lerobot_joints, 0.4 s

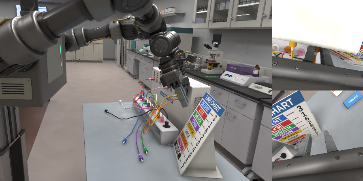R joints 121 14 -120 101 -70 -2 13, 608 -175 295, 45 -16 -88, -34 -94 0, 32. L joints 107 3 -124 63 -62 13 -17, 696 121 222, 30 6 -95, 17 -99 -1, 15. Torso joints 813. Base. Camera 374 -883 519, 8 96 -25, 100 -8 5
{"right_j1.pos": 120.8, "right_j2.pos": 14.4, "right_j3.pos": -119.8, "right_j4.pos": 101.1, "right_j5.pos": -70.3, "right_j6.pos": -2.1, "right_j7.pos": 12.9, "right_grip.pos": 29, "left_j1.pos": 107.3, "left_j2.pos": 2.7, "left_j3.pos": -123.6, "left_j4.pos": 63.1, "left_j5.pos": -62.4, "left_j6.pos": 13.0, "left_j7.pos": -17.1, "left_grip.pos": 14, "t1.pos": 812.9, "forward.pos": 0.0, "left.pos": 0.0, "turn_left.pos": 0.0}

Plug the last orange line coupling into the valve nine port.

{"right_j1.pos": 120.1, "right_j2.pos": 14.0, "right_j3.pos": -120.2, "right_j4.pos": 99.2, "right_j5.pos": -69.8, "right_j6.pos": -1.8, "right_j7.pos": 11.6, "right_grip.pos": 29, "left_j1.pos": 106.4, "left_j2.pos": 1.8, "left_j3.pos": -124.8, "left_j4.pos": 59.1, "left_j5.pos": -60.7, "left_j6.pos": 12.4, "left_j7.pos": -18.6, "left_grip.pos": 0, "t1.pos": 813.1, "forward.pos": 0.1, "left.pos": 0.0, "turn_left.pos": 0.0}
